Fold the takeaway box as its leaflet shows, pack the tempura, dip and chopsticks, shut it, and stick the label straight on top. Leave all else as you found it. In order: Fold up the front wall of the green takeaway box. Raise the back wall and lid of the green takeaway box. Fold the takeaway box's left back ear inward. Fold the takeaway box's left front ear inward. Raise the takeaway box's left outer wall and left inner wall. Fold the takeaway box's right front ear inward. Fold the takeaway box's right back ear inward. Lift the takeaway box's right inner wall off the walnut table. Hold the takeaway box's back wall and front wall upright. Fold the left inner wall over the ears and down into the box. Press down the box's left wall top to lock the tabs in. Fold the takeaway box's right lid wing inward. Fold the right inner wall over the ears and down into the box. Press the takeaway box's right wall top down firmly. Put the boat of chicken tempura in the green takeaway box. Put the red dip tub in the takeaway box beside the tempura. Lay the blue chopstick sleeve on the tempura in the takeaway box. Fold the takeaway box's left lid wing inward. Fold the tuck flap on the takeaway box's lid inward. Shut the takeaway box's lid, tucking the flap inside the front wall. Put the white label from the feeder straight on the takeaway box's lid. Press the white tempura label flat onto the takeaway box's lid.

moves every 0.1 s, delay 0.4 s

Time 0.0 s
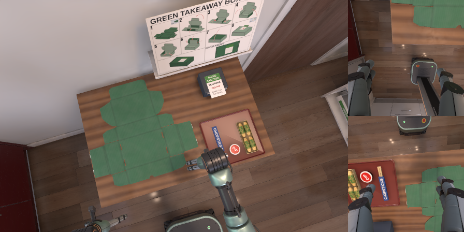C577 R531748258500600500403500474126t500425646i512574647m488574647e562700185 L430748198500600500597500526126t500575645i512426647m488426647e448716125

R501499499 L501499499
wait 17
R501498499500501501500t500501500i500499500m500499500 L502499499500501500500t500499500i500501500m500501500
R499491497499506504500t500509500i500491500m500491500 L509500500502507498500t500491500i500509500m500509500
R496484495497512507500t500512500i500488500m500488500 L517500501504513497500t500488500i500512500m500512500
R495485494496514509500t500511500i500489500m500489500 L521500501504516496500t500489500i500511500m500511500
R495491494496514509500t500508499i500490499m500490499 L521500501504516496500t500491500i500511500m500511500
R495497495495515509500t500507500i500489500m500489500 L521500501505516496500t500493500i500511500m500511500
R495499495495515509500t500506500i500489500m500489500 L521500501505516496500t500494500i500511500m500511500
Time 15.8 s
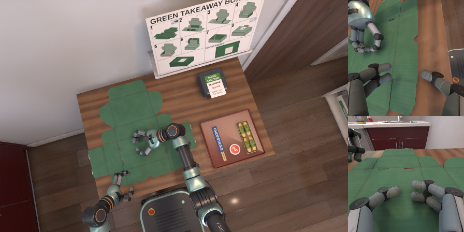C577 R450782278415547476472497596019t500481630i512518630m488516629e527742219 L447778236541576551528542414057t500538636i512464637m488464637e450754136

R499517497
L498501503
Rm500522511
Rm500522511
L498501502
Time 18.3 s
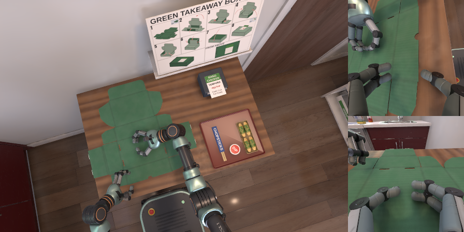C577 R450782277415547476472497596019t500481629i512518630m488517629e528743219 L446780237541576551528542414057t500538636i512464637m488464637e448754136

L497499507t500496499
L497497507t500494499
L498494506t500492499
Rm500522510 L498491506
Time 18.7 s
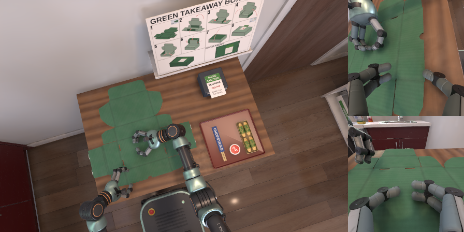C577 R450782277415547476472497596020t500481629i512518630m488518629e528743219 L445780240544575549529540413062t500542637i512464637m488464637e443755139

L498490507t500490498
Rm500521510 L497491508t500490498
Rm500520510 L499493502t500499499
L501495494t500503500
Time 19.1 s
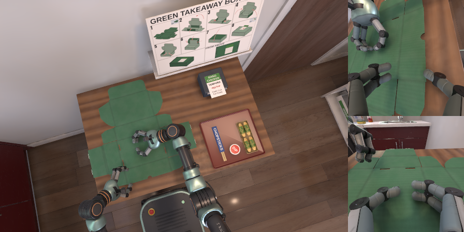C577 R450782277415547476472497596020t500481629i512518630m488518629e528743219 L444778241543576549529540413063t500543637i512464637m488464637e443756141

Rm500520510 L503502489t500504501
Rm500519510 L503513490
L501518493
L499516498
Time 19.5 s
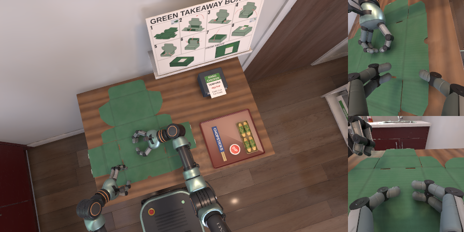C577 R450782277415546476471497596020t500481629i512518630m488519629e528743219 L444774242543575550529541413054t500534635i512464637m488464637e443756143

L498511503
Rm500518510 L498506505
L497503506
L497501508
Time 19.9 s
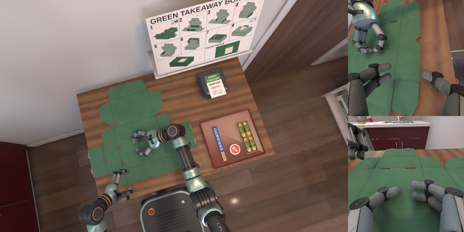C577 R450782277415546476472497596020t500481629i512518630m488519629e527743219 L446777237543575550529541413058t500538636i512464637m488464637e445755137

Rm500518510 L497501509
Rm500517510 L497501508
L497500506
L497498505
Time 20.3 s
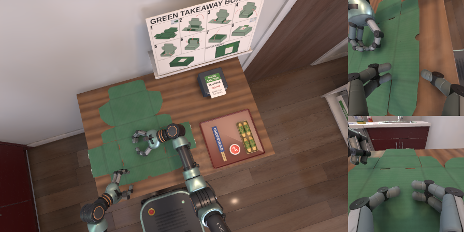C577 R450782277415546476472497596020t500481629i512518630m488519629e528743219 L445780238543575550529541413058t500538636i512464637m488464637e445755137

L498495504
L498491504t500496499
Rm500516511 L498488506
L497488506
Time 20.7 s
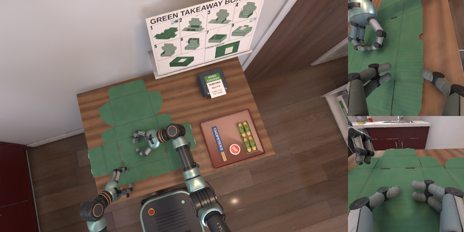C577 R450782277415546476472497596020t500481629i512518630m488519629e527743219 L445780240543575550529541413060t500540637i512464637m488464637e444755139

L497488506t500500501
L497488508t500501500
L497491507
L498496505
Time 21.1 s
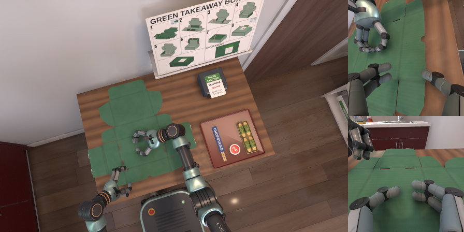C577 R450782277415546476472497596020t500481629i512518630m488518629e527742219 L444776241543575550529541413057t500538636i512464637m488464637e444755141

hold
hold
Rm500518510
hold
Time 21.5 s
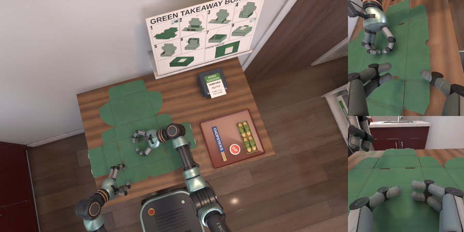C577 R450782278415546476472497596020t500481629i512518630m488517630e527742219 L444771243543575550529541413057t500538636i512464637m488464637e443756145

hold
L499502501
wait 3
Rm500519510 L497509492500498504500
L497518484499497507500
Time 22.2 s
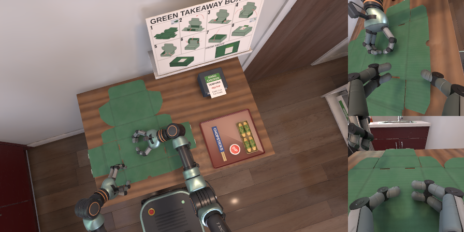C577 R450782278415546476472497596020t500481630i512518630m488517630e527742219 L444771243543575550529541413058t500538636i512464637m488464637e443756145

L498521486499498505500
L499521494499499503500
L498515499
L498506502500500500500
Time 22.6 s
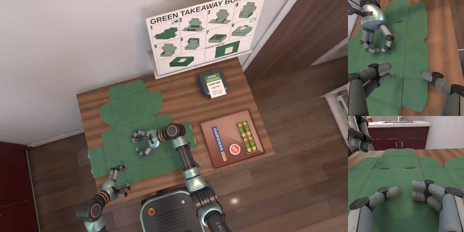C577 R450782278415546476471497596019t500481630i512518630m488517630e528742219 L443773241539577550529542414058t500538636i512464637m488464637e445755143

L498502502
hold
L498501503
L497501507
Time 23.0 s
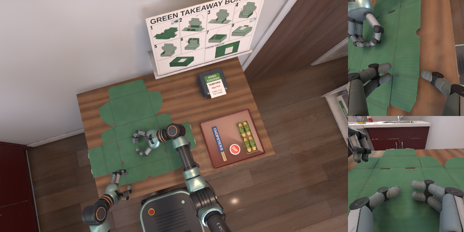C577 R450782277415546476471497596020t500481630i512518630m488518630e528742219 L443780237536579550528543414058t500538636i512464637m488464637e449754137

L496501511
Rm500518510 L496501511
L496501509
L497501508
Rm500517510 L497500507t500496500
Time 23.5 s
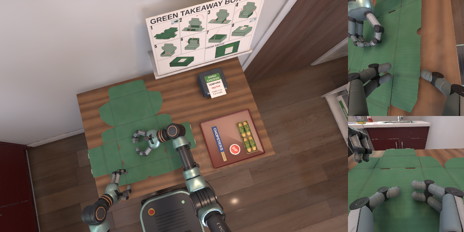C577 R450782277415546476472497596020t500481630i512518630m488518630e528742219 L443780238536578551528543414057t500538636i512464637m488464637e449754137

L497498507t500494500
L497495508t500493500
L497492508t500491499
L497490508t500489498
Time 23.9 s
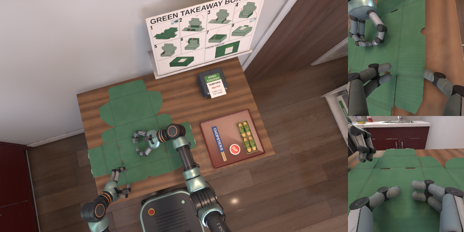C577 R450782277415546476472497596020t500481630i512518630m488519630e528742219 L442780240536579550528542414062t500542636i512464637m488464637e447755140

R499518497m500516510 L498491508t500488498
L498491508t500487498
Rm500515510 L500491502t500486497
L502494495t500486497
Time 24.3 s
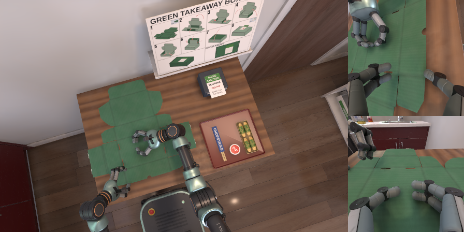C577 R450782277415546476472497596020t500481629i512518630m488519630e528742219 L442778241536579550528542413064t500544637i512464637m488464637e447755142

Rm500515510 L503505491t500488497
Rm500515510 L503517490t500502500
L501518495t500507501
L499513500
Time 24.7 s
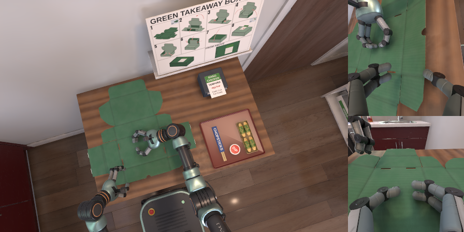C577 R450782278415546476472496596020t500481629i512518630m488519630e528742219 L442774241536579550528542414060t500541637i512464637m488464637e447755143

L498508502t500505501
hold
hold
hold
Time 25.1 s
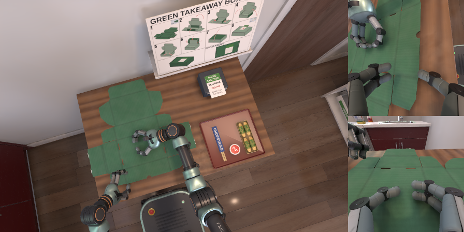C577 R450782278415546476472496596020t500481629i512518630m488519631e527742219 L443778237536578551528543414053t500533635i512464637m488464637e449754137

Rm500515509
L499502502
hold
L499503501
Rm500514509
L498504502
hold
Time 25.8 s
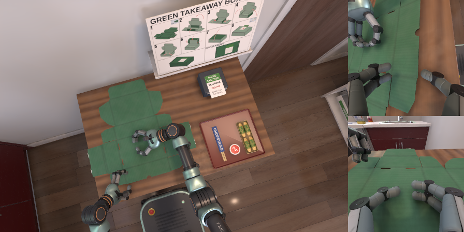C577 R450782278415546476472496596020t500481629i512518630m488519630e527742219 L443780237536578551528543414057t500538636i512464637m488464637e449754136

Lt500502501
hold
Lt500503501
Rm500513509 Lt500503501
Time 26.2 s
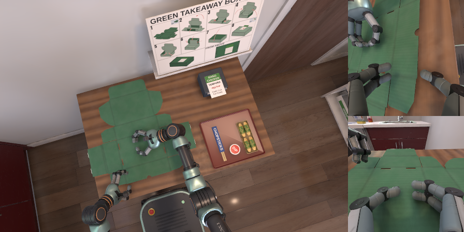C577 R450782278415546476472496596020t500481629i512518630m488519631e527742219 L443781237536578551528542414056t500537635i512464637m488464637e449754136

L497502503t500504502
L495501505500501501500
L494501508
L494502510
Rm500512509 L496503510
L497503509t500501500
L497503508
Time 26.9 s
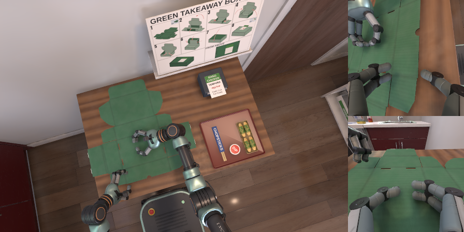C577 R450782278415546476472496596020t500481629i512518630m488519631e527742219 L443780237536579550528542414057t500538636i512464637m488464637e448755137

L497502508t500499500
L497500507t500497500
L497497507t500495500
Rm500511509 L497494507
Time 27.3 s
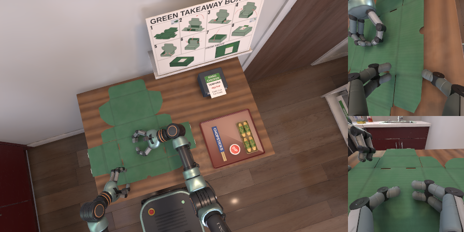C577 R450782278415546476472496596020t500481629i512518630m488519631e527742219 L442780240536579550527542413060t500540636i512464637m488464637e446755140

L497492507t500492499
L497491508t500490498
L497489509t500489498
L497491509t500487498
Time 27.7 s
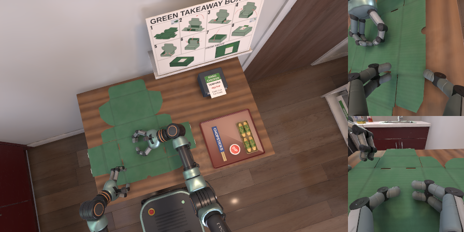C577 R450782278415546476472496596020t500481629i512518630m488519631e527742219 L441779241536579549527542413063t500543637i512464637m488464637e446755141

Lt500486497
L498498507t500485497
Rm500510509 Lt500484497
Lt500484497
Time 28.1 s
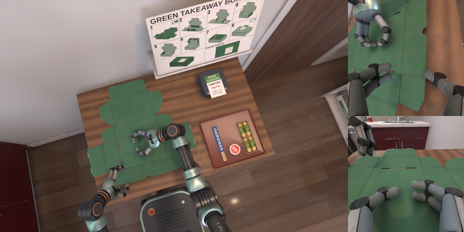C577 R450782278415546477472496596020t500481629i512518630m488519631e527742219 L441775242536579549527542413064t500544637i512464637m488464637e445755143

Lt500483496
L498497509t500483496
Rm500509508 L497493512t500483496
Rm500508508 L496489515
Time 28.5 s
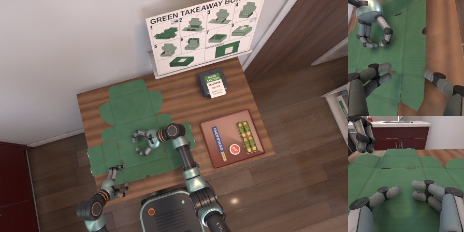C577 R450782278415546477472496596021t500481629i512518630m488520631e528742219 L441774242536580549527542413062t500543637i512464637m488464637e445755144

L496489516t500485496
Rm500505507 L496490516t500487497
Rm500504506 L496491516501500500500
L497493509t500492499
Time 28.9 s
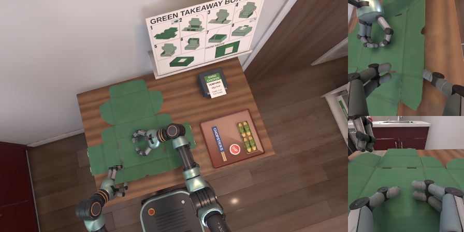C577 R450782278415546477472496596021t500481629i512518630m488521632e528742219 L440773242536580549526541413059t500539636i512464637m488464637e444755145

Rm500503505 L500493495t500496500
Rm500503505 L504500483t500498500
L507514476t500502500
Rm500504506 L506526479t500509502
